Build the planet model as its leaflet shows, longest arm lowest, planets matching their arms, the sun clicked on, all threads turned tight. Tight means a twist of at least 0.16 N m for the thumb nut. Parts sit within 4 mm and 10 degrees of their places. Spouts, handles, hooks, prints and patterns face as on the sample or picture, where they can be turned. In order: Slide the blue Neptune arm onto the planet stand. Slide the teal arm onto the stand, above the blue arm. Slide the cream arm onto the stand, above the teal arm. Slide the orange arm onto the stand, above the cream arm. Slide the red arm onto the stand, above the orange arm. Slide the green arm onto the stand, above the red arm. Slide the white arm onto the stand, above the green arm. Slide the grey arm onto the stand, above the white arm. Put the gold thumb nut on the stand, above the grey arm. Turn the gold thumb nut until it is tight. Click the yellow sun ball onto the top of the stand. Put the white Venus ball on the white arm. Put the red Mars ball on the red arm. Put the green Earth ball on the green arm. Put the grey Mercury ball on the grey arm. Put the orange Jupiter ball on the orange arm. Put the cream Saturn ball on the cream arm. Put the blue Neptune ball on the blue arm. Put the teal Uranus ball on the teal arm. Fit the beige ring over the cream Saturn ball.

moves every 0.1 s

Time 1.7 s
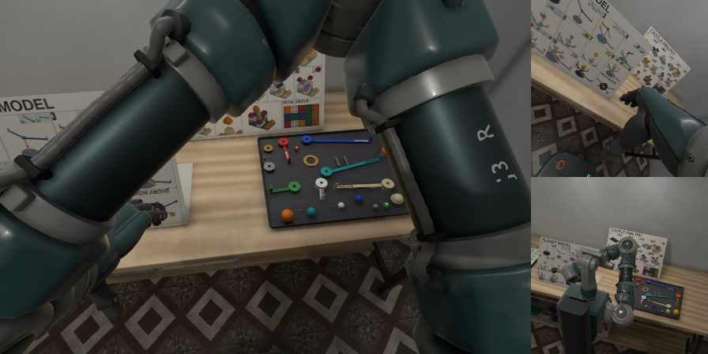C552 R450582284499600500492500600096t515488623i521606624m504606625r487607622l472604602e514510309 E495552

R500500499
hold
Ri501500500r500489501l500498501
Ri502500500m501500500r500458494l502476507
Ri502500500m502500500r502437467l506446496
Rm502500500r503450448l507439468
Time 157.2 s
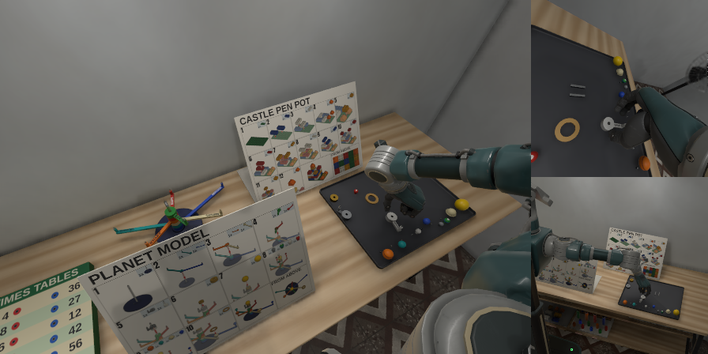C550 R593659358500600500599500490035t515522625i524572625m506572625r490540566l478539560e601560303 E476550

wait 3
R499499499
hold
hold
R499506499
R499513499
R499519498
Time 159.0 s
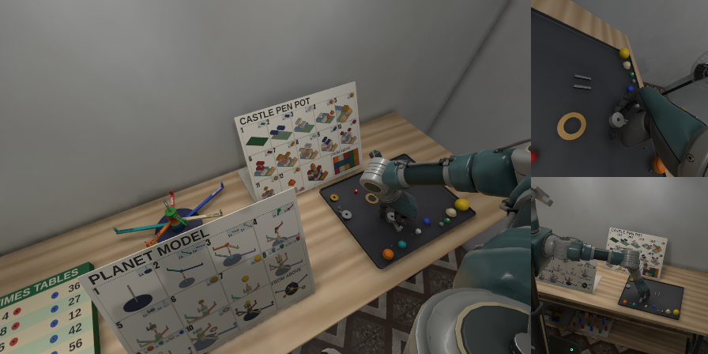C550 R593669358500600500599500490029t515525625i524569625m506570625r490540566l478539560e597564307 E476550

Rt500507500i500495500m500495500
Rt500503500i500495500m500495500
Rt500503499i500499500m500499500
Rt501509497i499497499m500497498r500500499l501500499
Rt501515495i499495498m500495497r500500497l501500497
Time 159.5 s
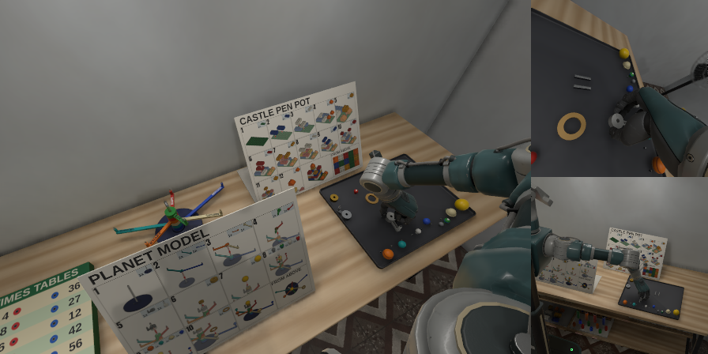C550 R593669358500600500599500490024t515528625i524567626m507568626r490540566l479539559e597563307 E476550

Rt501515496i499493498m499493497
Rr500500497l501500497
Rr500500497l500500498
Rl500500498
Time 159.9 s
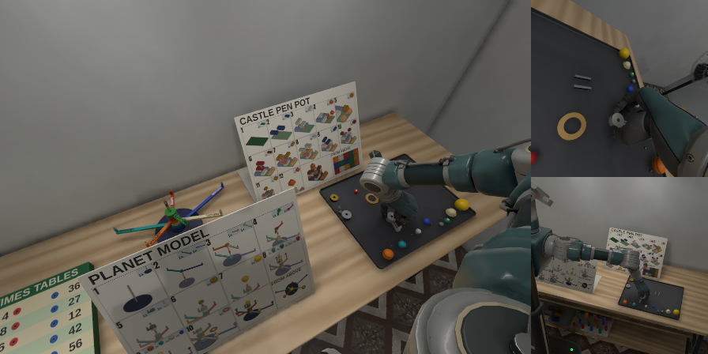C550 R593669358500600500599500490022t515530624i524567625m506567625r490540562l479539556e597564307 E476550

Rr500500497l500500498
hold
R500497499r500501497l500501498
R499489499
R496480500500498500500
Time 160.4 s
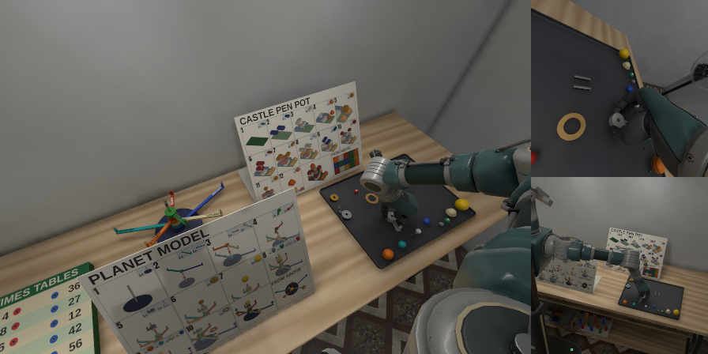C550 R593668358500600500599500490022t515530624i524567625m506567625r491541558l479540553e597563306 E476550

R488469502500493500500t500513496r499501498l500501498
R479463505500488500500
R471464507500484500500
R467469508500481500500r500502499
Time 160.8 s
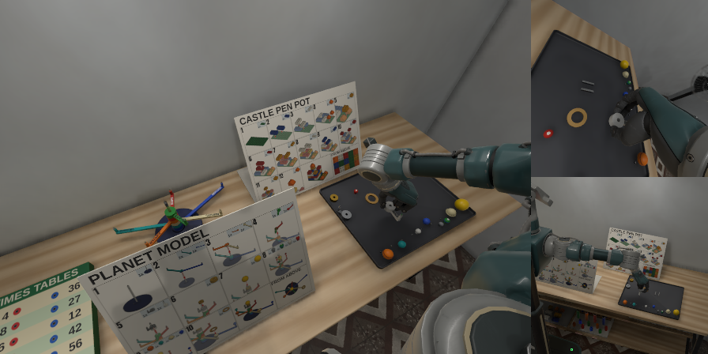C550 R586655360500600500600500504022t515530624i524567625m506568625r490542556l478541551e601559303 E476550

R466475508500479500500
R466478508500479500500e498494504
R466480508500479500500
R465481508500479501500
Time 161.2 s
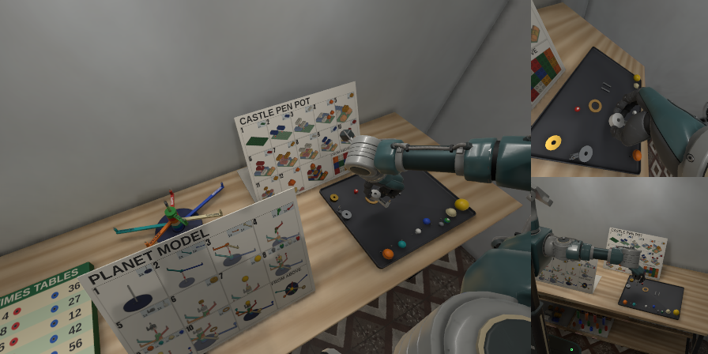C550 R573645364500600500595500532022t515530624i524566625m505568625r490543556l478541551e600557304 E476550

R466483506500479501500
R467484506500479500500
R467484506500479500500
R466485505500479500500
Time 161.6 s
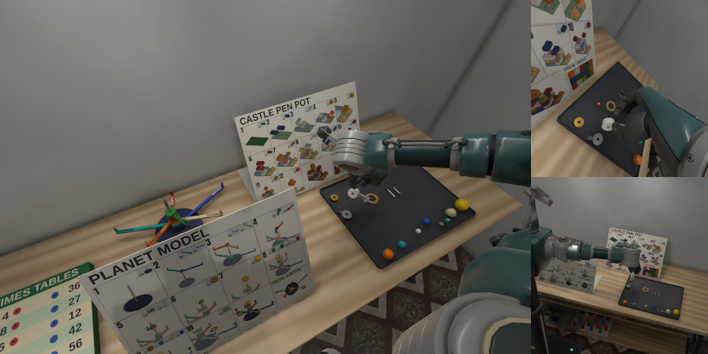C550 R560639367500600500581500558007t515540621i523561624m505562623r490543556l478541551e599556305 E476550

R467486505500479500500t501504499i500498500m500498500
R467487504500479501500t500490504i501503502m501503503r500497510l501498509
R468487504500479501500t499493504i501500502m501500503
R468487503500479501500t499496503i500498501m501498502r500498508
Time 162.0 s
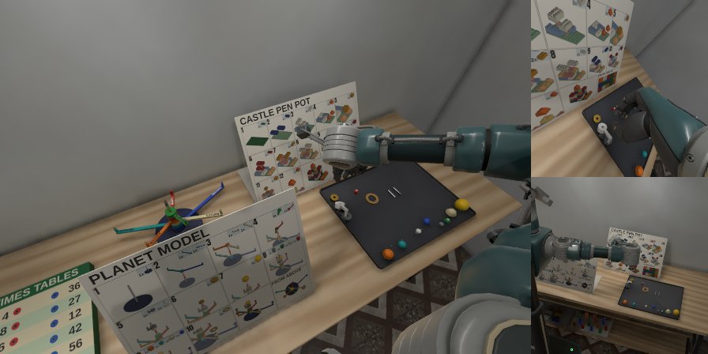C550 R547634369500600500561500579011t515536624i524562626m506563625r490540563l479539558e598556307 E476550

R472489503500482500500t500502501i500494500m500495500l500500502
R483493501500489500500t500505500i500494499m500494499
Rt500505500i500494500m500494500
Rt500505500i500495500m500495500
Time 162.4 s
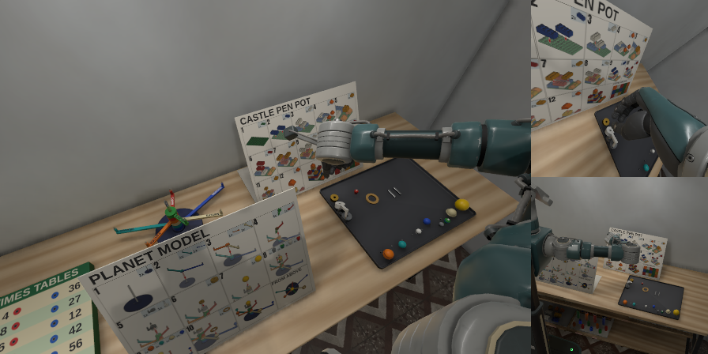C550 R539631370500600500547500588001t515540624i524555625m506556625r490540566l479539560e597555308 E476550

Rt500504500i500495500m500495500
R499499499500500500500t500501500i500500501m500496499
Rt500489502i502514503m499492492
Rt499469503i500532503m498486475
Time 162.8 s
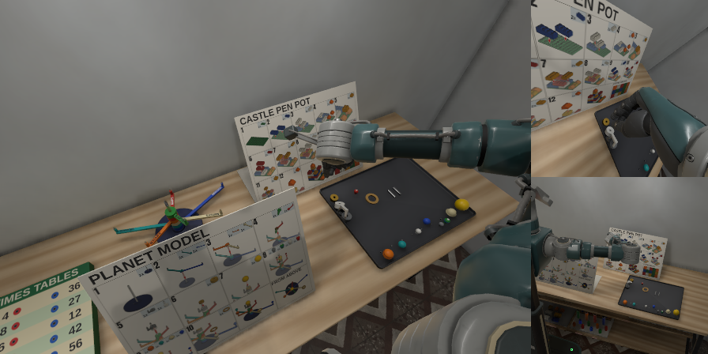C550 R539631370500600500547500588000t515539625i525556627m506550624r490540566l479539560e597555308 E476550

Rt498462501i494543499m498489461
Rt500461497i491539496m500500461
Rt501474496m501504478
Rt501484496i495511496m502503492
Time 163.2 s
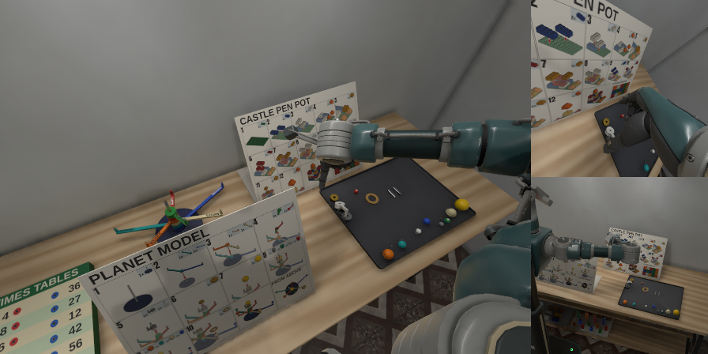C550 R539631370500600500547500588061t515495625i517600626m505542578r490540566l479539560e597555308 E476550

Rm501502496
hold
Rm500501498
hold
hold
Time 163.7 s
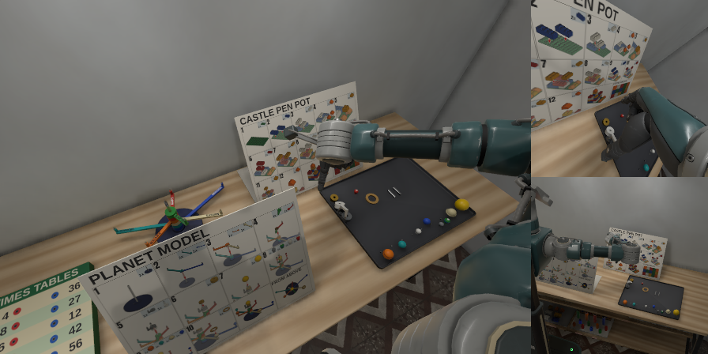C550 R539631370500600500547500588070t515488623i515602625m506544574r490540566l479539560e597555308 E476550

R502503496500504501500t500510502i500495501
R506507494501508503500t500516502i500489501
R510511492501514504500t500516501i500490500
R512514491501517506500t500511500
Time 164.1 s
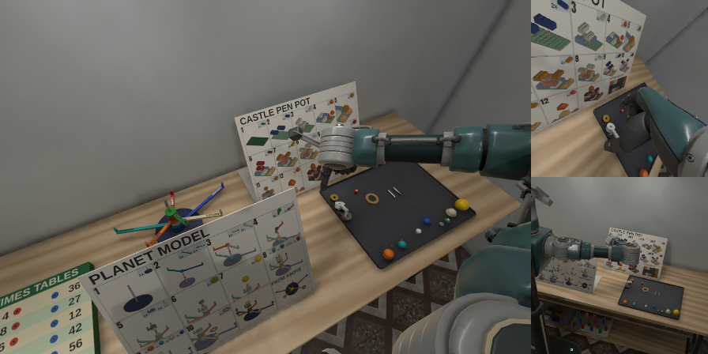C550 R542634368496600501558502581048t515504625i515590626m506544574r490540566l479539560e597556308 E476550

R513515490502520506500t500510500i500493499
R514516489502520506500t500512500i500489500
R513516488503520506500t500511500i500489500
R513516488503520506500t500509500i500489500
